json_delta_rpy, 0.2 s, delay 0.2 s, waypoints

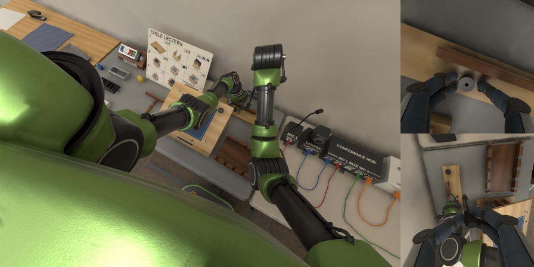R 607 60 1061, 0 0 -100, -100 0 0, 6, tips 0 -11 143, 12 12 145, -12 13 146. L 675 125 773, 0 0 -100, 25 -97 0, 32, tips 0 25 145, 12 -24 146, -12 -24 147. Base. Camera 87 31 1652, 35 20 -91, 50 -87 0

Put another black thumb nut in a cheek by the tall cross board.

{"right": {"position": {"x": -0.1, "y": -0.5, "z": -0.3}, "rotation": {"roll": 0.1, "pitch": 0.2, "yaw": 0.4}, "grip": 0.00, "thumb": {"thumb_x": 0.0, "thumb_y": 28.6, "thumb_z": -17.5}, "index": {"index_x": 0.0, "index_y": -26.0, "index_z": -15.0}, "middle": {"middle_x": 0.0, "middle_y": -31.0, "middle_z": -18.0}}, "left": {"position": {"x": 0.0, "y": 0.2, "z": 0.5}, "rotation": {"roll": 0.1, "pitch": -0.1, "yaw": 0.5}, "grip": 0.13, "thumb": {"thumb_x": 0.0, "thumb_y": -8.7, "thumb_z": 0.0}, "index": {"index_x": 0.0, "index_y": 8.3, "index_z": 0.0}, "middle": {"middle_x": 0.0, "middle_y": 6.6, "middle_z": 0.0}}, "base": {"forward": 0.1, "left": -0.4, "turn_left": 0.0}}
